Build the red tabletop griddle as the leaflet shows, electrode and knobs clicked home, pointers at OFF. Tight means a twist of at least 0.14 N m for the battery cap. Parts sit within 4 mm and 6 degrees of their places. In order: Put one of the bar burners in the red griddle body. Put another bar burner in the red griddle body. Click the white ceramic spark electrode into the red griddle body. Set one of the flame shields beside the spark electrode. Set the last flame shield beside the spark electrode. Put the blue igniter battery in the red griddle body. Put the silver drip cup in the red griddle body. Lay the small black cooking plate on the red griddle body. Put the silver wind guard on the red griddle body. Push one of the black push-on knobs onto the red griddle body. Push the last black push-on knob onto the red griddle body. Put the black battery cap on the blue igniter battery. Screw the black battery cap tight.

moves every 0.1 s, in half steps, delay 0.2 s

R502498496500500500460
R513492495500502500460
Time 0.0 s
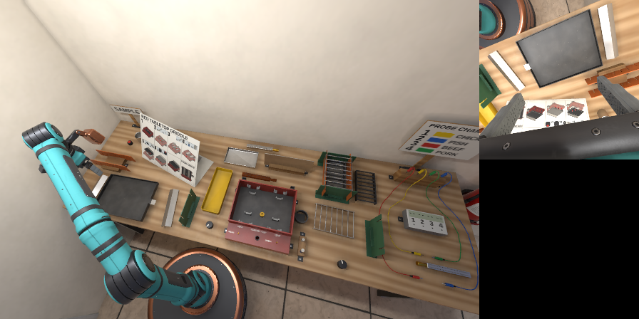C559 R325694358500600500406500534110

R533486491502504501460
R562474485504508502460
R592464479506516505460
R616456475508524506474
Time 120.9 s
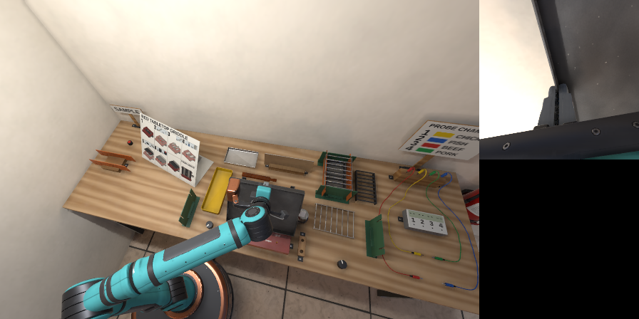C559 R514700340519557580487582445003

R500552524480500504500
R500558533475500506500
R502560543468500507500
R505564551460500510500
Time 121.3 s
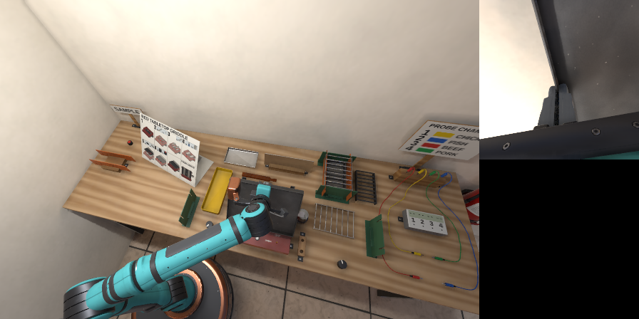C559 R514704342518560578486580441003

R510568555455500512500
R512570559452500513500
R511574558452500513500
R510578553450500512500
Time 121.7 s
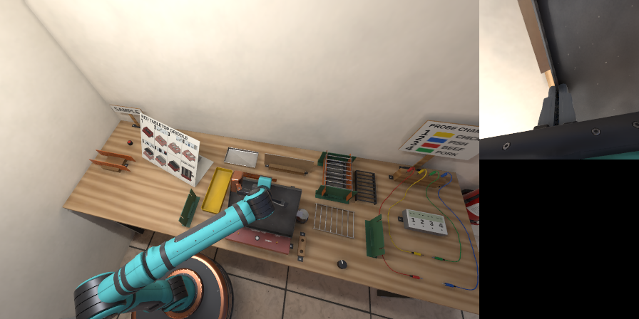C559 R515716350515576563482565426003

R508582548450500512500
R507586541449500514500
R505588536450500512500
R503584528455500512500
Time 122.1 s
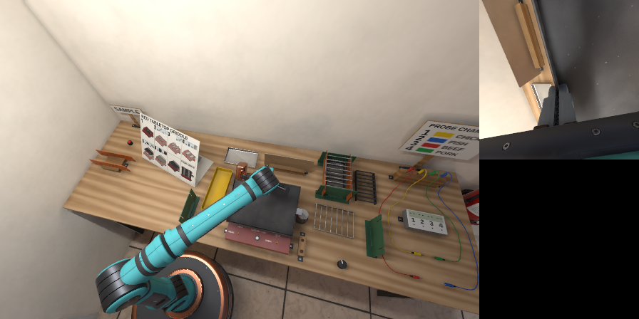C559 R518729358510591540479541411003

R501576521459500512500
R500562513467500509500
R499550506472500507500
R498538504480500506500
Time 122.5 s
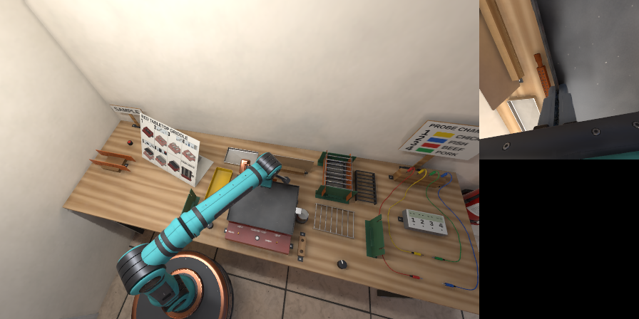C559 R519741363504598518477518404003

R497526501485500504500
R497516501
R496508500495500502500
hold
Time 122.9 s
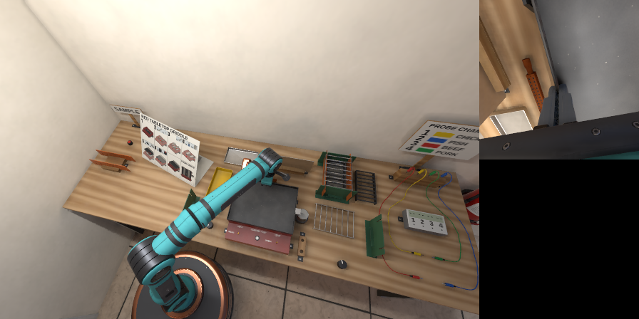C559 R519750364500600502477502403003

hold
R496502498502500501521
hold
hold
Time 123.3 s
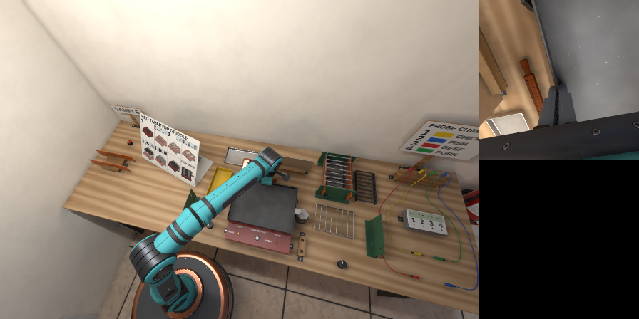C559 R519751364500600500477500403003

R498500499500500500500
hold
hold
hold
